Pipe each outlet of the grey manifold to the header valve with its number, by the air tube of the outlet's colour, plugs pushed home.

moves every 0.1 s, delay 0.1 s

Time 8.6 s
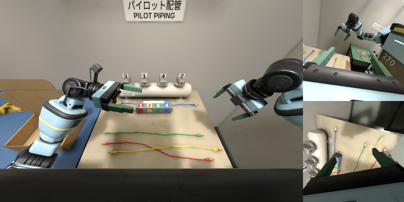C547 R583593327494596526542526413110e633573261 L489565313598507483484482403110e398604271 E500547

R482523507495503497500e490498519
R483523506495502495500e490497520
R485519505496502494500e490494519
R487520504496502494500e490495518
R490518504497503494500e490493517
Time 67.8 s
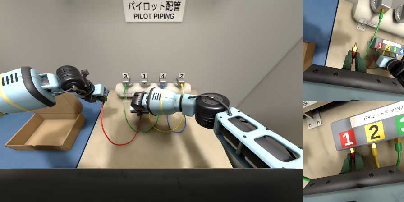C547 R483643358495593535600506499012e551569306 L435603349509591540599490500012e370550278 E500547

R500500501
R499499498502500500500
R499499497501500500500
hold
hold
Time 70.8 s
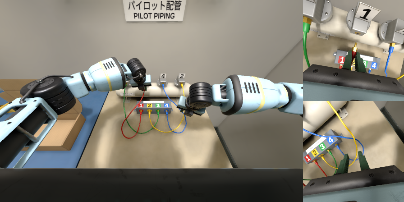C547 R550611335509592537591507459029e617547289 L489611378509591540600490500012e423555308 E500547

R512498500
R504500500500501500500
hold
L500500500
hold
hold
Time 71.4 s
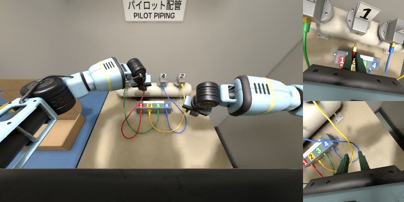C547 R554611335510592537590507457029e619547288 L489610378509591540600490500012e423555308 E500547

L500500507499501499500
L499501514
L499501515
L500500512
L500500509
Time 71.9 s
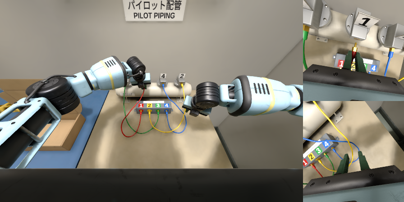C547 R554611335510592537590507457029e619547288 L488611384510592539599489499012e428555308 E500547

L500500509
L500500510
L500499511
L500500514502500500500
L500500519
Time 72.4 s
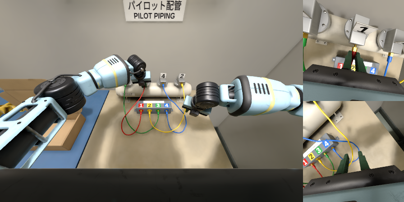C547 R554610335510592537590507457029e619547288 L488611388510592538599490499012e433555309 E500547

L500500521504500500500
L499500525
L499500522
L499500520
L499500514505500499500
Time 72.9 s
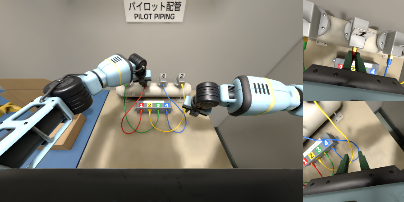C547 R554610335510592537590507457029e619547289 L489611391509593536600490499012e437555311 E500547

L499500507504500499500
L500500503
L500500499503500499500
L500500499
L500500499501500500500
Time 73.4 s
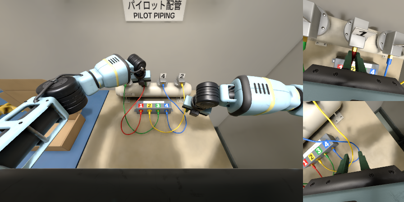C547 R554611335510592537590507457029e619547287 L488611388510592538599489499012e433555308 E500547

hold
hold
L500500499500500500521
hold
hold
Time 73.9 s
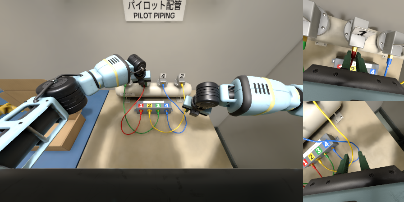C547 R554611335510592537590507457029e619547288 L488611388510592538599489499030e433555309 E500547

hold
L500498499
L499490495
L498481490
L499478477
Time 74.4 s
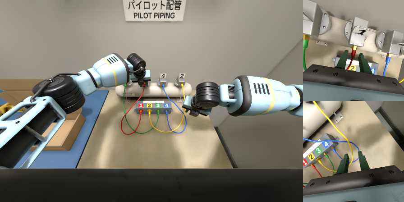C547 R554611335510593537590507457029e619547288 L488607386510592539599490499033e429553309 E500547

L499481465500500500505
L492488458e464490493
L483493457500500500509
L472497461
L463502466499500500509
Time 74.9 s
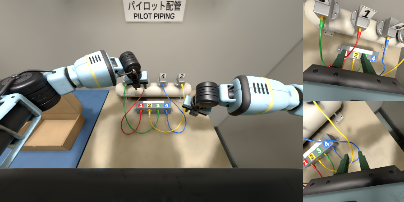C547 R554611335510593537590507457029e619547288 L481601367510591540599489499047e409550305 E500547

L459502470
L459501470499500501507
L461501472
L466500475499500500503
L473501481
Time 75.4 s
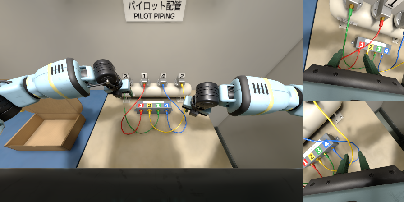C547 R554611335510592537590507457029e619547288 L461601351510592539599490499066e387550293 E500547

L481500487
L491500493
hold
L500501500
hold
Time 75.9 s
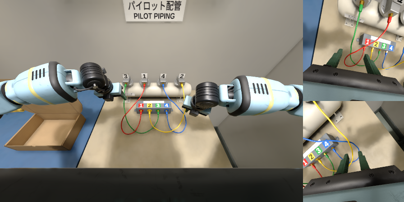C547 R554611335510592537590507457029e619547288 L456601347510592538599489499066e382550289 E500547

hold
hold
hold
hold
hold
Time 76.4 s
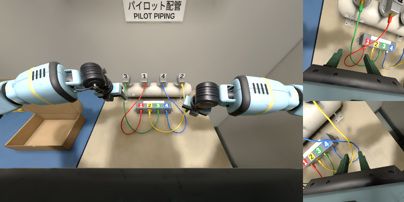C547 R554611335510592537590507457029e619547288 L456601348510592538599489499066e382550289 E500547

hold
hold
hold
hold
hold
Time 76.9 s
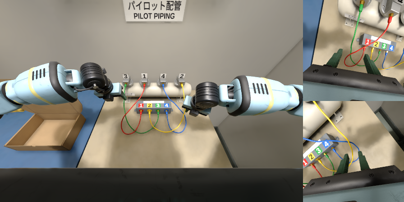C547 R554611335510592537590507457029e619547288 L456601348510592538599489499066e382550289 E500547

done
